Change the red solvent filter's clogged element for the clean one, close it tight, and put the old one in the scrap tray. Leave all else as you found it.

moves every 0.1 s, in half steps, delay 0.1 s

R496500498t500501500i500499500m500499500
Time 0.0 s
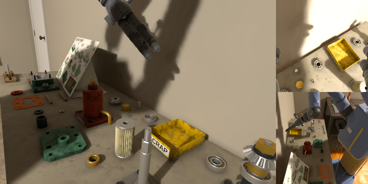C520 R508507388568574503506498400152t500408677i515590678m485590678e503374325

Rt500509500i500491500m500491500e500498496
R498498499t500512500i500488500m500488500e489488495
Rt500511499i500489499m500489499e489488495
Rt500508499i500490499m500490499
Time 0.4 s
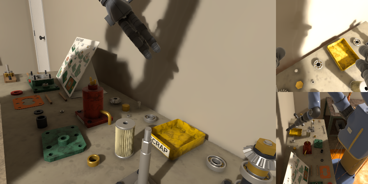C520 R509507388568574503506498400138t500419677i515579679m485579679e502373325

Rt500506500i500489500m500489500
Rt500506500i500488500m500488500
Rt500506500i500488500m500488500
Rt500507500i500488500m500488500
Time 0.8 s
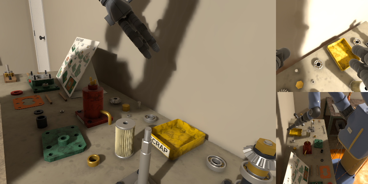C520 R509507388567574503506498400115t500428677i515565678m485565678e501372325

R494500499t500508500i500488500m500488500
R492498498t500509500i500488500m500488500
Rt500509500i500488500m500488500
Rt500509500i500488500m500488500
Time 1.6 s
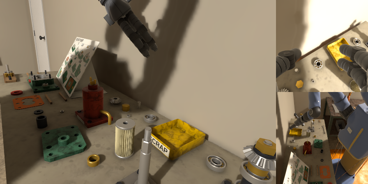C520 R508507388567574503506498400070t500450677i515542678m485542678e501372325

Rt500509499i500492499m500492499 B486494500
Rt500505500i500499500m500499500 B474489501
R496498491t500505500i500501500m500501500 B463483501
B454478501
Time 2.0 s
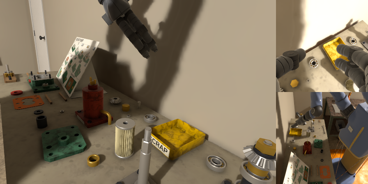C520 R508507382567574503506498400058t500457676i515537678m485537678e500371319

Ri500502500m500502500 B448476501
B444475501
B442474501
B444475501
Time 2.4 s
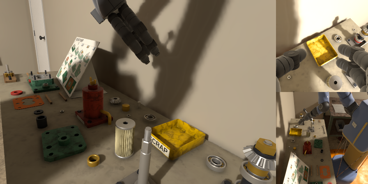C520 R506507355567574503506498400060t500458677i515540678m485540678e499371296

B449477501
B457481501
B467485500
B478490500
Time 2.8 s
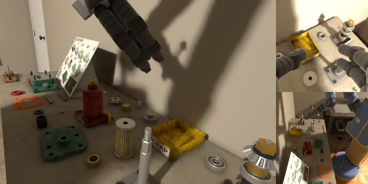C520 R505507333567574504507499400060t500458677i515540678m485540678e498372273

B490496500
hold
hold
hold
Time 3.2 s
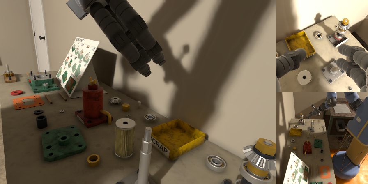C520 R505507329567574503507498400060t500458677i515540678m485540678e498372267

hold
R487502509497492505500e493492492
R474506529493484510500e494492495
R463508546491478513500e508504493
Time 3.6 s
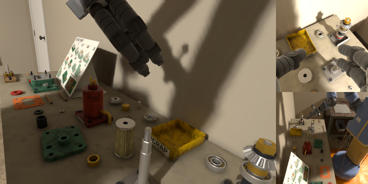C520 R504507330566575504509497400060t500458677i515540678m485540678e497371266

R458512555491474518500e522516491
R458514557490472520500e527518491
R458512555487472520500
R457512554487472520500
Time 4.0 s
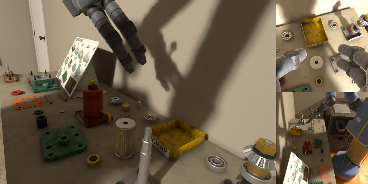C520 R496510341556582509527492404060t500458677i515540678m485540678e498372267

R456512556489472521500
R455512558490470520500e522522505
R456512556490470520500e521524511
R456512556490472520500e532538516
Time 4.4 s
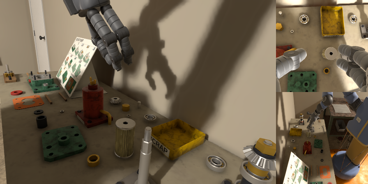C520 R487512354541590511548489413060t500458677i515540678m485540678e502376269

R458514557489472521500e545558523
R459516558489472521500e546564528
R458516557490472520500e528550532
R456516556490472520500
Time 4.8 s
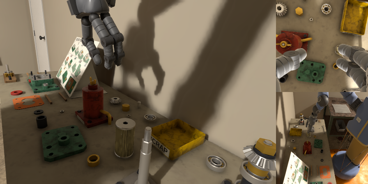C520 R476516368523597509569490428060t500458677i515540678m485540678e508386275

R454514555490472520500
R456516556490472520500
R459522553490472520500
R468526544492476516500
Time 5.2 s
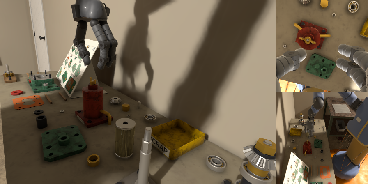C520 R467519380508600504584496445060t500458677i515540678m485540678e508392285

R475524532494482512500
R485514517496490507500e494510520
hold
hold
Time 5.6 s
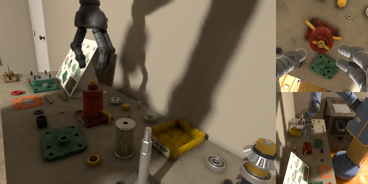C520 R463523386500600500589500455060t500458677i515540678m485540678e506397293

hold
hold
hold
hold
R498502499
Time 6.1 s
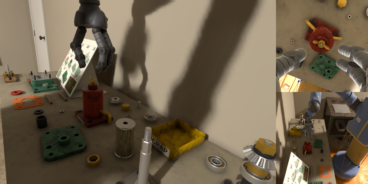C520 R463523386500600500589500455060t500458677i515540678m485540678e506397293

hold
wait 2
R513510480e534532486
R527520460e556546470
R536532451e552538464
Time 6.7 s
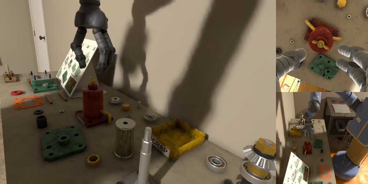C520 R464524385500600500589500455060t500458677i515540678m485540678e509399291

R532536455e535524471
R515540474
R505542491
R517530502
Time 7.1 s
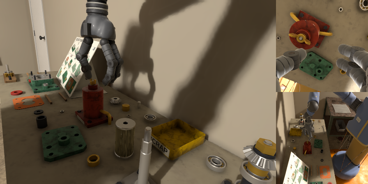C520 R471532376500600501589500455060t500458677i515540678m485540678e518405285

R533512506
R535498515
R527498527500500500500
R511500539
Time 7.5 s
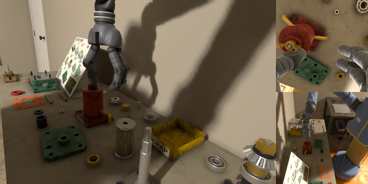C520 R476535378500600500589500455060t500457677i515540678m485540678e519408285

R495500545
R476500537e476498535
R464500527e477496531
R457500510e485498521
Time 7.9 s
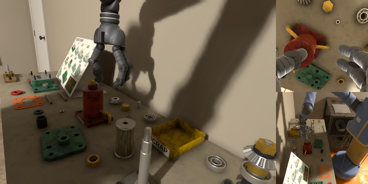C520 R477535386499600500589500455058t500460676i515540678m485540678e516409292

R455500495t500497500
R462500478
R471500465t500496500
R487500455
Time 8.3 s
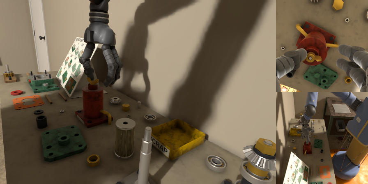C520 R469535387500600500589500455058t500459676i515540678m485540678e513408294

R503500454
R521500463
R532500476t500502500
R538500492t500504500
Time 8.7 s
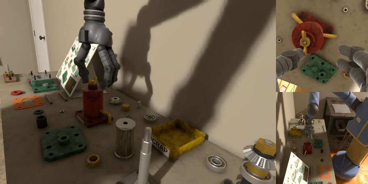C520 R468535379500600501589500455063t500454676i515540678m485540678e518408288

R539500507e505500491
R531500523t500505500
R519500537t500504500
R503500542t500503500
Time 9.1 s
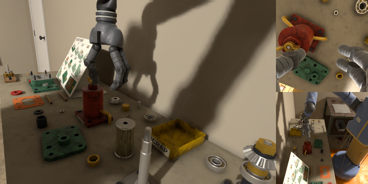C520 R477535378499600500589500455062t500456677i515540678m485540678e519408286

R486500540
R470500532
R459500519t500498500
R456500502
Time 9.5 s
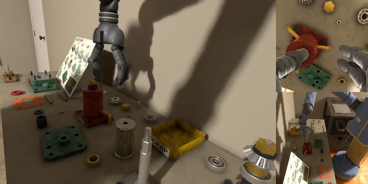C520 R476535387500600500589500455056t500462676i515540678m485540678e515409292

R457500487t500495501
R465500471t500495501e502494492
R476500459e510492480
R496500455t500498500
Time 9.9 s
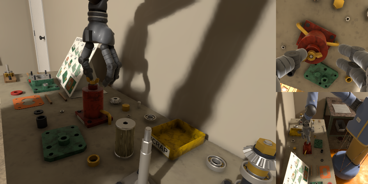C520 R468535386500600500589500455059t500458677i515540678m485540678e514408294

R513500457
R528502467
R537502481
R538500501t500503499
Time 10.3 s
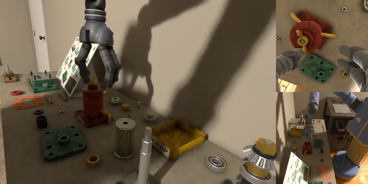C520 R469535378500600501589500455063t500455677i515540678m485540678e518407287

R537498516t500504499
R525500531
R511500539t500503500
R493500541t500502500
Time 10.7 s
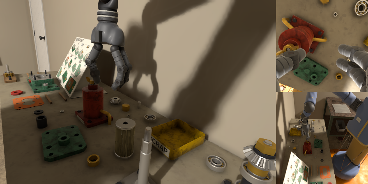C520 R478535380499600500590501455060t500458676i515540678m485540678e519409286

R480500535e477498533
R481500520
Rt500497500
Rt500497501
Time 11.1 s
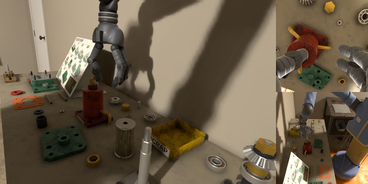C520 R476535387500600500589500455056t500461676i515540678m485540678e515408292

Rt500496501
R493500501t500496501
R477500506
R462500508t500496500
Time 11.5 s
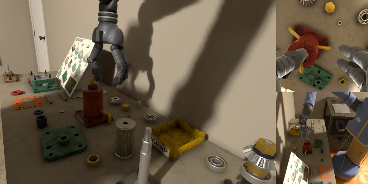C520 R476535387500600500589500455058t500460677i515540678m485540678e515408292

R456500498
R459500479t500496500
R473500464
R488500458
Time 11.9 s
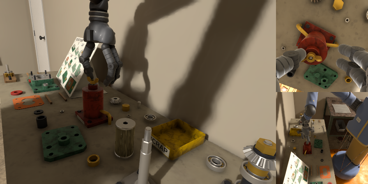C520 R468535386500600500589500455061t500457677i515540678m485540678e513408294

R504500457
R519502463t500501500
R532502476t500503500e517500471
R539500490t500504500
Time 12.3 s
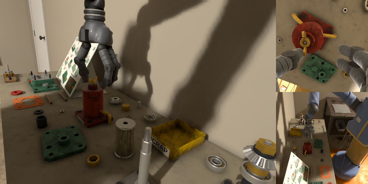C520 R469534378500600501589500455064t500454677i515540678m485540678e518408288

R538498508t500505500
R533500524t500505500
R518500536t500504500
R501500541t500503500
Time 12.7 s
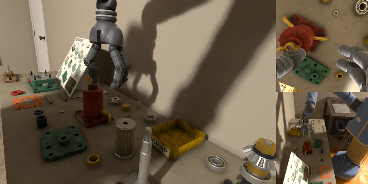C520 R477534379499600500590501455061t500457677i515540678m485540678e519408286

R485500539
R472500533
R459500519t500498500
R455500504t500496500e484494519
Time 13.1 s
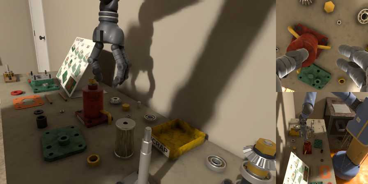C520 R477534386500600500589500455056t500462677i515540678m485540678e515409292

R458500485t500495500
R465500471t500495500
R479500458t500496500
R496500455
